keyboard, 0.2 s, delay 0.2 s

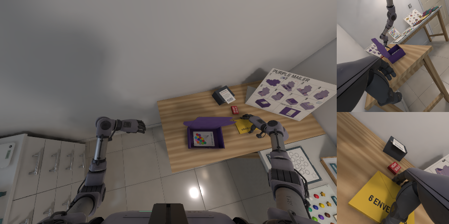R 599 845 226, -1 100 5, -24 -5 97, 96, tips 16 -18 120, 26 104 125, 5 103 125, -16 103 122, -38 95 107. L -191 735 148, 26 96 1, -96 26 -2, 42, tips 15 -19 125, 23 -75 126, 5 -75 125, -13 -75 122, -34 -76 109. Base. Head 0 69. Camera 856, 0 93 36, 100 0 0

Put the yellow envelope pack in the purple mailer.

R> x7 thumb 0 -1 0 index 0 -1 0 middle 0 -1 0 L> x1
